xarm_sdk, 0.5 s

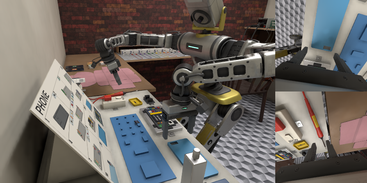R 465 -157 88, -34 4 -94, -11 -99 0, 33. L 405 308 41, -1 0 -100, 99 -10 -1, 87. Base. Camera 743 719 409, -38 -84 -39, -91 41 0
right.set_servo_cartesian([465.0, -157.0, 87.5, -180.0, 20.0, -6.3])
right.set_gripper_position(255)
left.set_servo_cartesian([405.4, 307.9, 40.9, -179.7, -0.2, 84.3])
left.set_gripper_position(676)
base.move(0.0, 0.0, 0.0)

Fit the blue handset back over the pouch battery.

right.set_servo_cartesian([465.0, -157.2, 87.1, -180.0, 20.0, -6.3])
left.set_servo_cartesian([412.3, 386.4, 40.8, -180.0, -0.6, 84.2])
base.move(-0.2, 0.0, 0.0)
